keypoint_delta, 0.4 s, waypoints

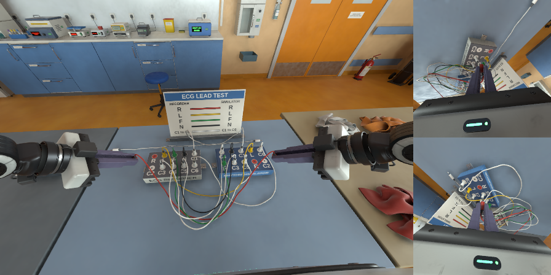R 233 366 271, -48 75 45, -48 21 -85, 11. L -246 374 264, 42 75 51, -56 -23 79, 10. Base. Head -4 46. Camera 535, 0 72 70, 100 0 0

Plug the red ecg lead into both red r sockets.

R482513517500457539498448565 L515525547491459540491449568 B500500500
